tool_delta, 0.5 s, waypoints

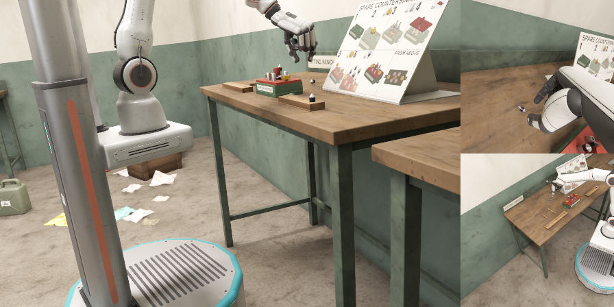R 271 91 1534, 12 97 23, 87 0 -49, 15, tips 21 40 177, 22 92 178, 9 62 106, -14 57 93, -30 56 84. Base. Camera 1058, -3 28 96, 99 11 0

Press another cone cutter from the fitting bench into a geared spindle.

R496503508497508505501t500500500i500500499m500499500r500500500l501500500
